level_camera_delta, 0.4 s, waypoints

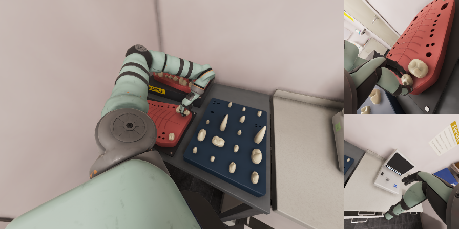R 435 -22 -19, 0 100 0, 85 0 52, 81, tips 13 -10 103, 18 89 104, 3 90 105. L 51 443 450, 0 100 0, 75 -1 66, 33, tips 13 -15 105, 20 -61 105, 4 -60 105. Base. Head 58 44. Camera 467, -4 71 70, 100 6 0

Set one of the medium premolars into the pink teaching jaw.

R500500499500500500500 L530480500500482500509t500504500i500494500m501494501 B500500500
